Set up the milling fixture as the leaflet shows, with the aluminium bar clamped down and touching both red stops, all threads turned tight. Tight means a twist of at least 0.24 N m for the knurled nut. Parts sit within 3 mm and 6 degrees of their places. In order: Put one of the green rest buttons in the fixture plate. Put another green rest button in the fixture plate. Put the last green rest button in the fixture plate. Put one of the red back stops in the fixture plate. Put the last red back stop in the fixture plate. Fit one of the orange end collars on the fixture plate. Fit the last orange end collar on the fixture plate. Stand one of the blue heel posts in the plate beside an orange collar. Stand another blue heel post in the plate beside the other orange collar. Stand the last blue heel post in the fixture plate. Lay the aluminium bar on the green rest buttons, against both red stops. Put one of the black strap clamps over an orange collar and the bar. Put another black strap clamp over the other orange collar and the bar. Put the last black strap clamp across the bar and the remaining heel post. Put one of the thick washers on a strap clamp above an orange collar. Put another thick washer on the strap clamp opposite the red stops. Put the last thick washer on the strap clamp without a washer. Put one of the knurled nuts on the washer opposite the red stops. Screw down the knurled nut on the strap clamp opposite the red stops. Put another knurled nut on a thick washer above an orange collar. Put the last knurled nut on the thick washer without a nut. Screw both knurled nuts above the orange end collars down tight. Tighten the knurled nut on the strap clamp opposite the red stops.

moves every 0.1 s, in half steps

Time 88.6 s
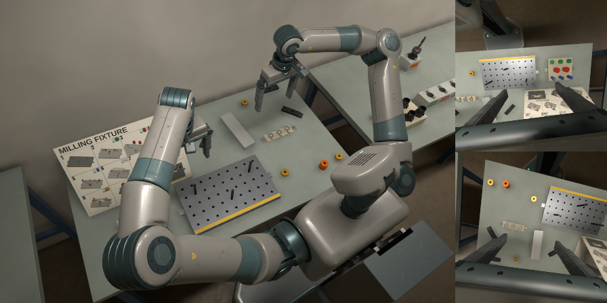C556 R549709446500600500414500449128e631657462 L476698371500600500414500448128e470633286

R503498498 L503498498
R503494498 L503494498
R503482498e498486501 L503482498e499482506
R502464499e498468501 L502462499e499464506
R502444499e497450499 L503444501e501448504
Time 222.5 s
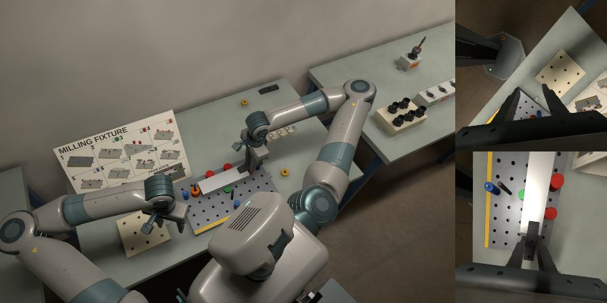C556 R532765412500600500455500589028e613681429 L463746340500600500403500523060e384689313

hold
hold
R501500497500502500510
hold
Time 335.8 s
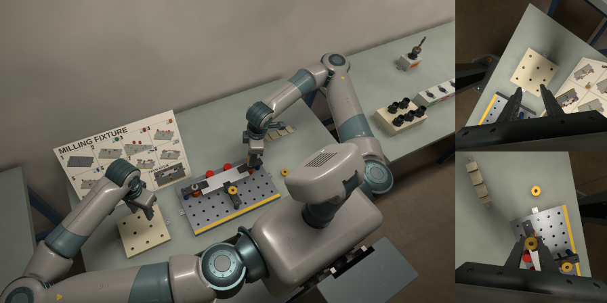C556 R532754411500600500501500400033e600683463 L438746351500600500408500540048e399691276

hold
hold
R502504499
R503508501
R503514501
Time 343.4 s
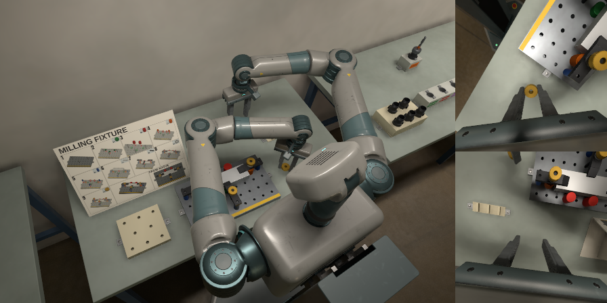C556 R519746458500600500411500454060e603678462 L568767413500600500405500532033e485698399

L406378467500432500500
L378402459500422500500
L357436451498414501500
L347462448498408501500
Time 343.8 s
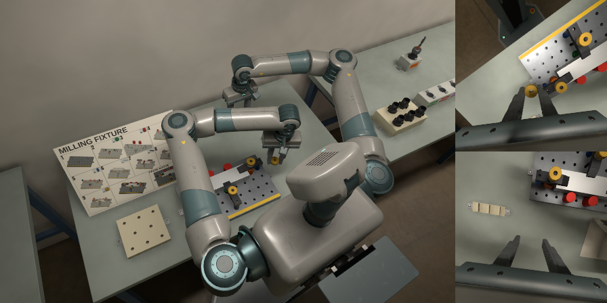C556 R519746458500600500411500454060e603678462 L551750407500600501400501492033e467688394

L341482445498404501500
L339494447498400501500
L338498445497402499500
L337500443497404499500
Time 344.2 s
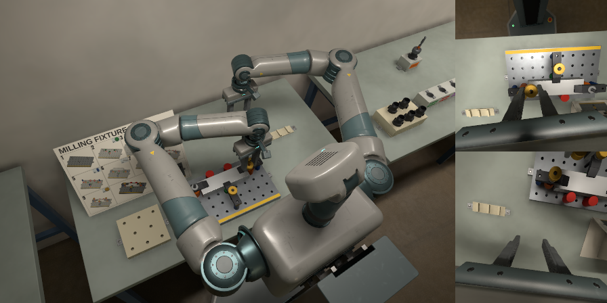C556 R519746458500600500411500454060e604678462 L525748400500600501419501441033e443686381

L337500443498410501500
L337502443498416501500
L341502445498424501500
L345504448498436501500
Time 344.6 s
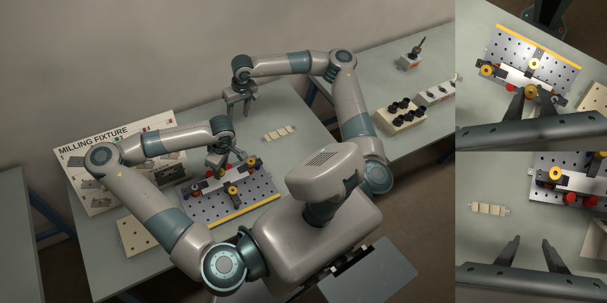C556 R519746458500600500411500454060e604678462 L499748391500600500456501410033e421686359

L365510453498456501500
R501498497 L391514463498474501500
L433522475
L465526487
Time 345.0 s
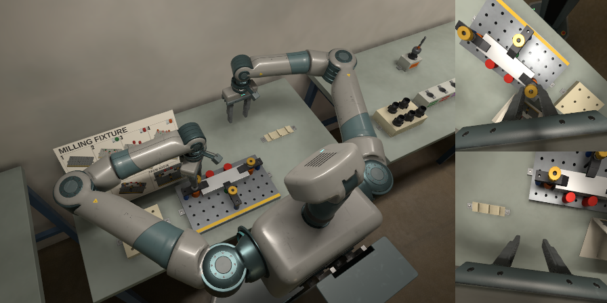C556 R519746458500600500411500454060e604678462 L481750385501600500474500403033e408689340

L489522495501498502500
L499514498
hold
hold
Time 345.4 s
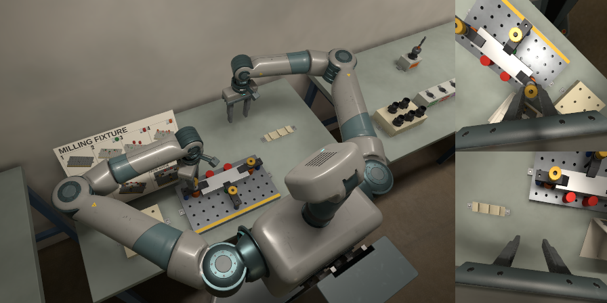C556 R519746458500600500411500454060e604678462 L478754385500600500476500403033e407691338

hold
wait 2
L504498499
hold
hold
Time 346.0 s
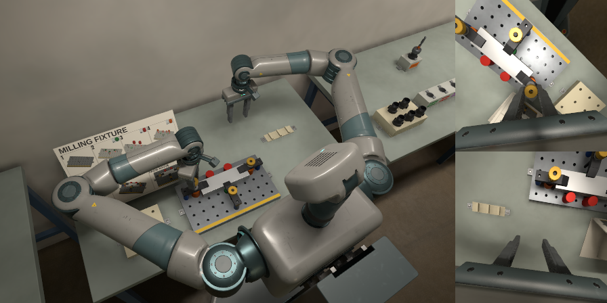C556 R519746458500600500411500454060e604678462 L478754385500600500476500403033e408691338

hold
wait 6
L503502498
L504508499
L504514499
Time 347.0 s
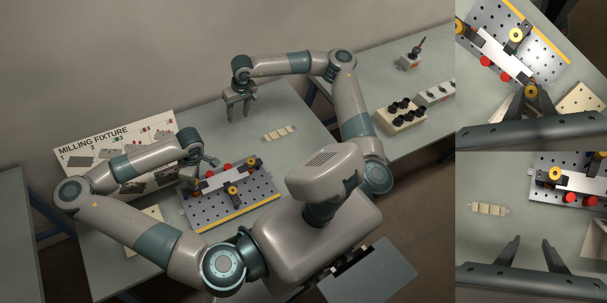C556 R519746458500600500411500454060e604678462 L478754385500600500476500403033e408691338

L502516499
L502520499
L501522497
L502520499
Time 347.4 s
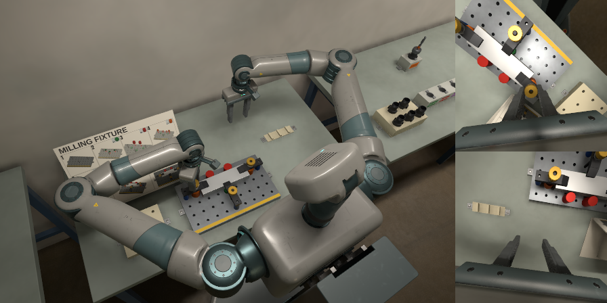C556 R519746458500600500411500454060e604678462 L478758385500600500476500403033e408694339

L502514499
L502506499
hold
hold
R506500484500498500500
